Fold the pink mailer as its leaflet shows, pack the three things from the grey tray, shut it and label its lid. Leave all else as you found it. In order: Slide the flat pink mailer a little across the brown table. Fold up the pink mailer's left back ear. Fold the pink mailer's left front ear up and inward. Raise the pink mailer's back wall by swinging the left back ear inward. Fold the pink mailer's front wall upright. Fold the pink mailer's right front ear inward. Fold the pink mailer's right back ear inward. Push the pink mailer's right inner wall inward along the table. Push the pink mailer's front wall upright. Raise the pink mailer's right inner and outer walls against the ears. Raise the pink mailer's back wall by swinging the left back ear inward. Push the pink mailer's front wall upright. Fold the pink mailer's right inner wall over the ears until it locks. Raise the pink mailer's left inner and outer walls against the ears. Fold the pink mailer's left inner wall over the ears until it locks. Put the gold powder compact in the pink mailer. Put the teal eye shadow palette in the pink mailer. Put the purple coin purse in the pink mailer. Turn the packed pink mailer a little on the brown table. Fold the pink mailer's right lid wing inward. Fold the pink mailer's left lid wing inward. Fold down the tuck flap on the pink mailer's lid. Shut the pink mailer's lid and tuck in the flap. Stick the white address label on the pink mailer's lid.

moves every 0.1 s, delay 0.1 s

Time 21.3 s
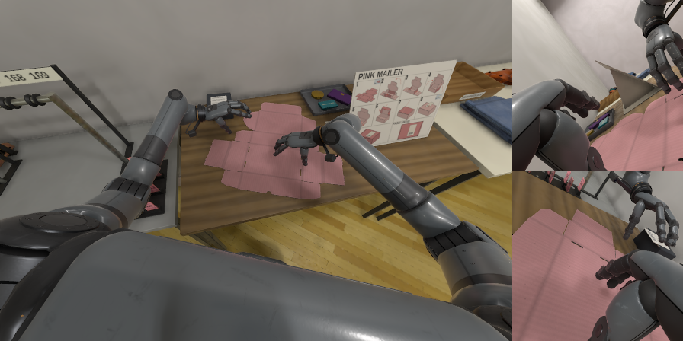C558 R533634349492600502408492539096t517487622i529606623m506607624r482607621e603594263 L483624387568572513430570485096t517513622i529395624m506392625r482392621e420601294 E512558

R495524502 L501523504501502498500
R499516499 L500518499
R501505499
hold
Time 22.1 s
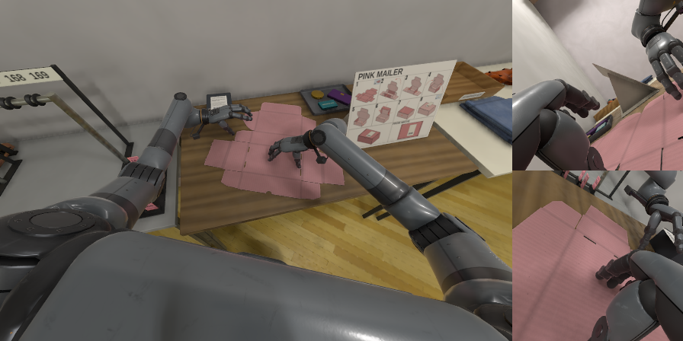C558 R530642350494600501406494533096t517487622i529606623m506607624r482607621e599595266 L484631391573568511433573490096t517513622i529395624m506392625r482392621e427598301 E512558

hold
hold
hold
R500502500 L500500500
R500506500
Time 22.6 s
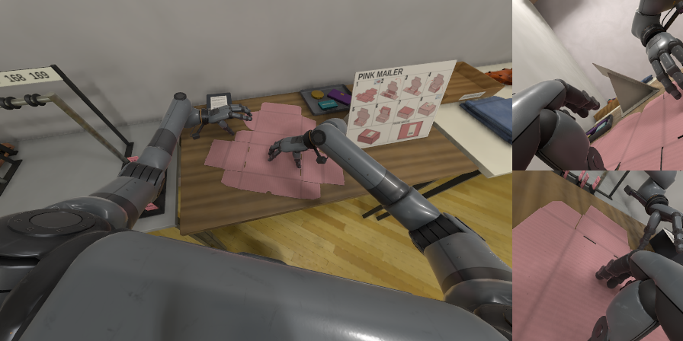C558 R530642350494600501406494533096t517487622i529606623m506607624r482607621e599595266 L483631391573568511433573490096t517513622i529395624m506392625r482392621e427598301 E512558

R500511499
R499515499
R500517499
R502520499499500501500t501503501
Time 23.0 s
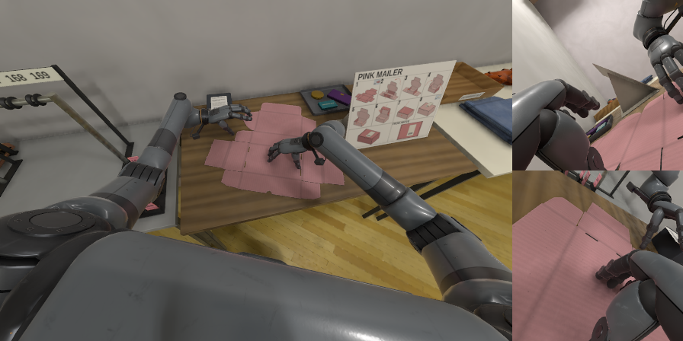C558 R530645351495600501406495533096t516484620i529606623m506607624r482607621e598596267 L484631391573568511433573490096t517513622i529395624m506392625r482392621e427598302 E512558

R503520499t501505502
Rt501507503m500501501
hold
Rt502509503
Rt502510503m500502501
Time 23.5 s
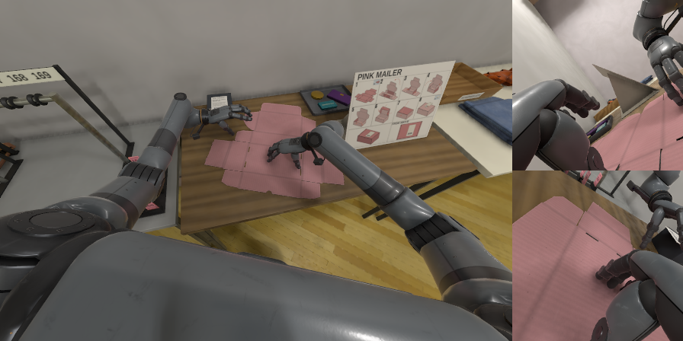C558 R529645351495600502406495533096t516483620i529606623m506606624r482607621e598596268 L484631391573568511433573490096t517513622i529395624m506392625r482392621e428598302 E512558

R503521499 L501503503
R503522499t502511504m500502502 L501506503
R503521499 L502508503
Rt502510503 L502508504
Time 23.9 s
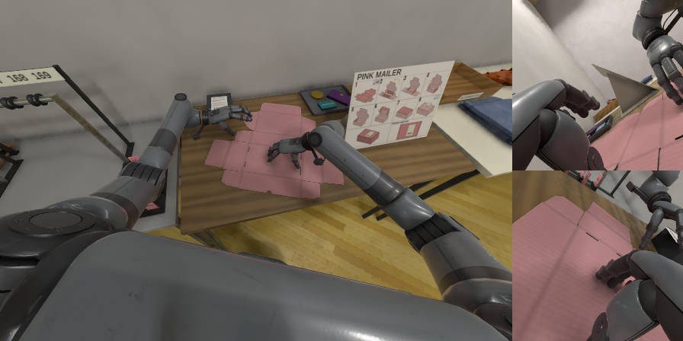C558 R530645352495600502406495533096t517485620i529606623m506607624r482607621e598596268 L484632391573568511433573490096t517513622i529395624m506392625r482392621e428598303 E512558

Rt502508502 L501508504
Rt501506502 L500508504
R501521499t501503501 L500503503
Rt501500501 Lt499502499
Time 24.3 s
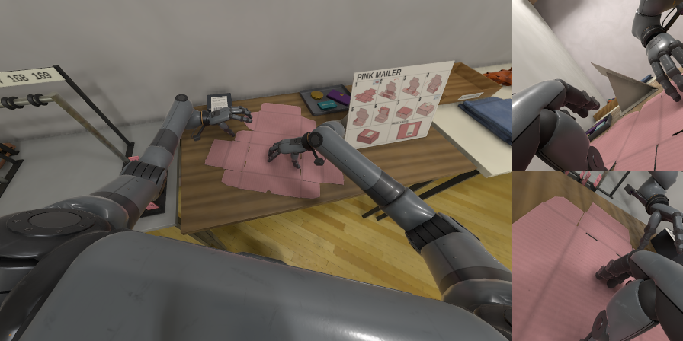C558 R530645352494600503406494533096t517486619i529606623m506607625r482607621e598596268 L484633392572568511433573490096t518511623i529395624m506392625r482392621e429598304 E512558

Rt500498500
Rt500498500
Rm500503500
hold
Rm500504500 L505503503
